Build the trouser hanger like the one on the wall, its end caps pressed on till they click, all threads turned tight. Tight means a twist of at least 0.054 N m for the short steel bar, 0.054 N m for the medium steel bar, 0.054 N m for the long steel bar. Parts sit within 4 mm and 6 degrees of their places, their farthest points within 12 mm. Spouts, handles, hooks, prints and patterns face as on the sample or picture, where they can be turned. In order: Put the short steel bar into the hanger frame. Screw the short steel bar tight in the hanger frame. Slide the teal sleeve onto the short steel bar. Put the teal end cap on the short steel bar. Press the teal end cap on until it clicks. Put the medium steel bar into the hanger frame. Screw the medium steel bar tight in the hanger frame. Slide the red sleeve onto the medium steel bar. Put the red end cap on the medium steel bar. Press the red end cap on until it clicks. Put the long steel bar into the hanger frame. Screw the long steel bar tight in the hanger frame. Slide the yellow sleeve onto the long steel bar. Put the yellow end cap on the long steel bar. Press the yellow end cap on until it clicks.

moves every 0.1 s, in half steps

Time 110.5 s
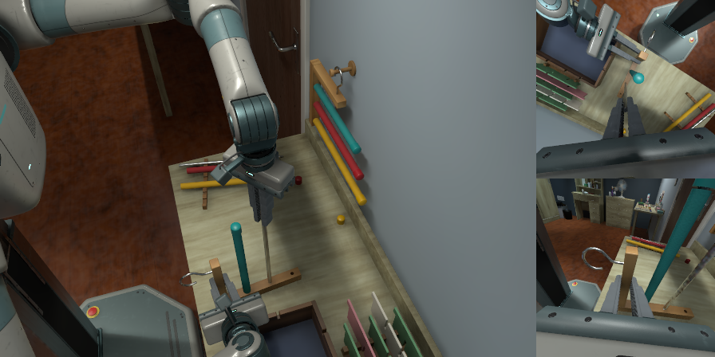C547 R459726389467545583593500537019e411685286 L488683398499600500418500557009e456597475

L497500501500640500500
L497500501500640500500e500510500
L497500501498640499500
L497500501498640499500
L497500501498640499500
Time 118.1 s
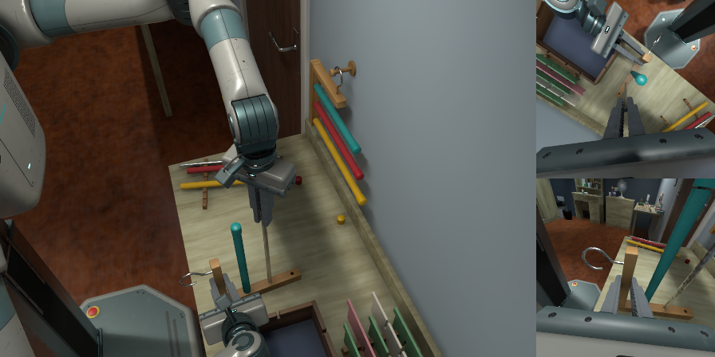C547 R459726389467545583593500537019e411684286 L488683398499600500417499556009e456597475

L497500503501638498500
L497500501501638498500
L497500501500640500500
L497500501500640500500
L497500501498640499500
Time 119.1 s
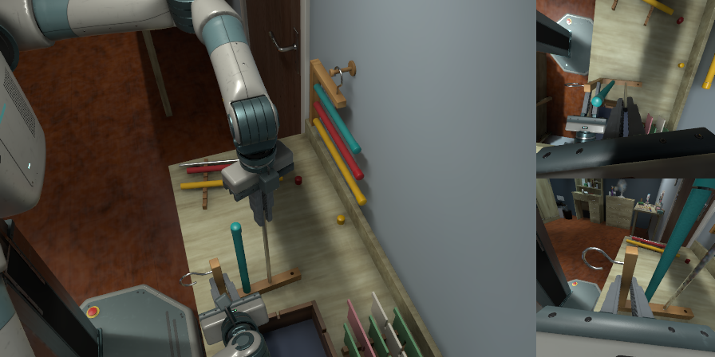C547 R459726389467545583593500537019e411684286 L488683398499600501587500550009e456601476

L498500499498640499500
L498500499498640499500
L497500501498640499500
L497500501498640499500
L497500501500640500500
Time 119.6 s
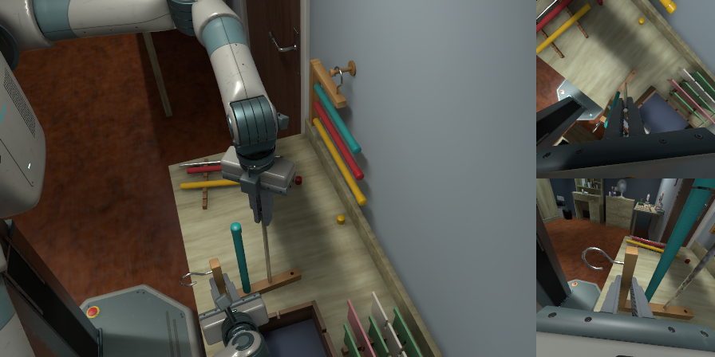C547 R459726389467545583593500537019e411684286 L488683398500600501588500453009e456603476

L498500499500638500500
L498500499500638500500
L497500501500640500500
L497500501500640500500
L497500501500640500500
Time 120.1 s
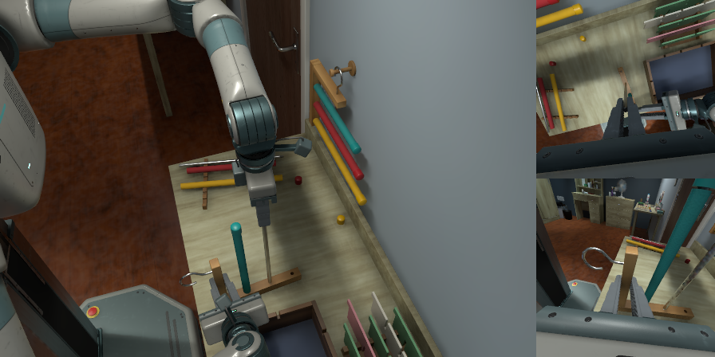C547 R459726389467545583593500537019e411684286 L488683398500600500507500400009e456604476

L497500501500640500500
L497500501500636500500
L497500501500622500500
L497500501500600500500
L497500501500570500500
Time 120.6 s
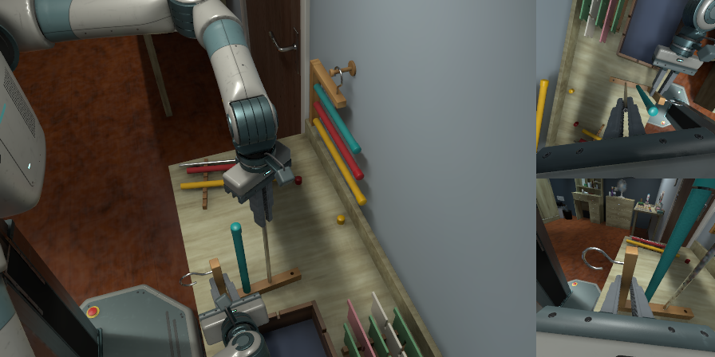C547 R459726389467545583593500537019e411684286 L488683398500600500425500434009e456605477

L497500501500542500510
L497500501500520500500
hold
hold
L497496501500496500500
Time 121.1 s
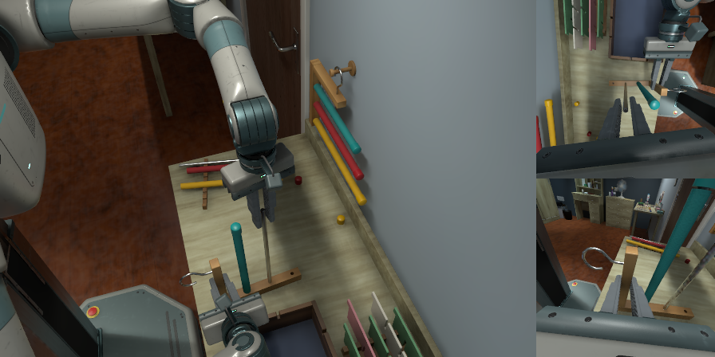C547 R459726389467545583593500537019e411684286 L488684398500600500414500450019e456605477

L497496503501472498500
L497498501501444498500
L497498501500408500500
L497498501498384499500
L497498501498368499500e501496496
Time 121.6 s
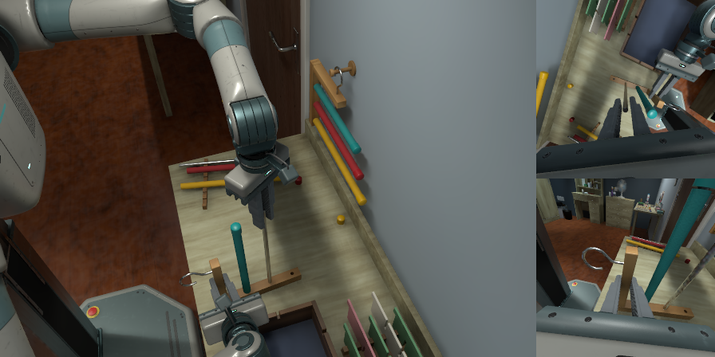C547 R459726389467545583593500537019e411684286 L488683398500600500443500418019e456605476

L497498503500362500500
L497498503500360500500
L497498501500358500500
L497498501500358500500
L497498501500358500500
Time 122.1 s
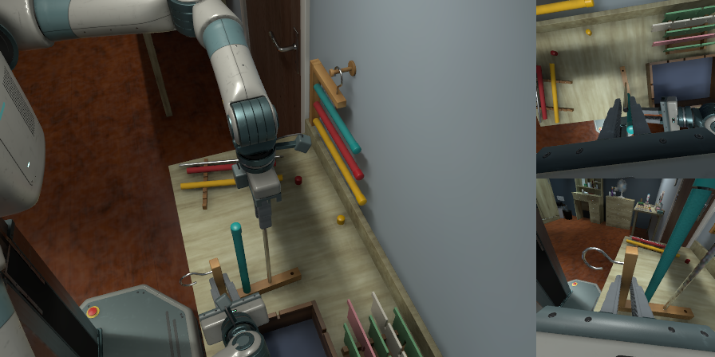C547 R459726389467545583593500537019e411684286 L488683398500600500540501408019e456604476

Re503504503 L497498501499360497500e499492496
L497498501499360497500
L496498501499360497500
L497498501500358500500
L497498501500358500500
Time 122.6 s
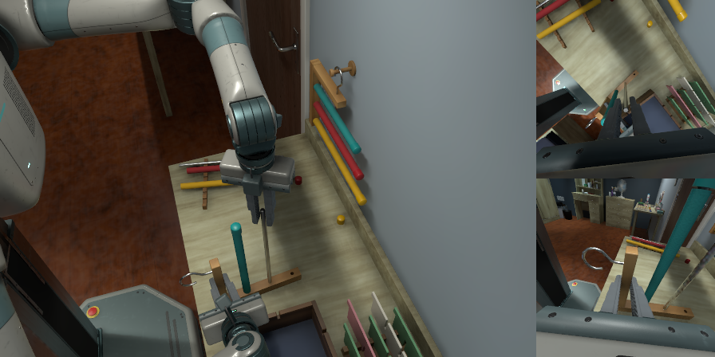C547 R459726389467545583593500537019e411684286 L488683398500600500599500486019e456602476

L497498501500360500500
L497498501498360499500
L497498501498360499500e499488497
Re503506503 L497498503500358500500
L496498501500358500500e500488494
